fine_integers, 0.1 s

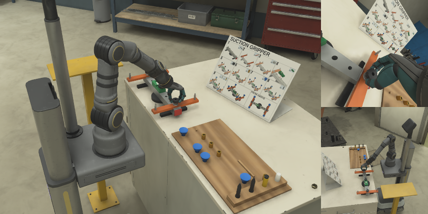R 430 129 985, -1 0 -100, 99 -16 -1, 24, tips 13 20 104, 20 57 105, 5 56 106. Base. Camera -215 -1050 1885, 35 74 -57, 90 -43 1
42953,12900,98504,-23809,-20363,71,2414,1253,1992,10411,2017,5688,10502,516,5645,10566,0,0,0

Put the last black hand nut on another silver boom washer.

43084,12918,98504,-28572,-13045,-31,914,1467,3575,10014,1886,4901,10307,496,4876,10305,-7,4,1
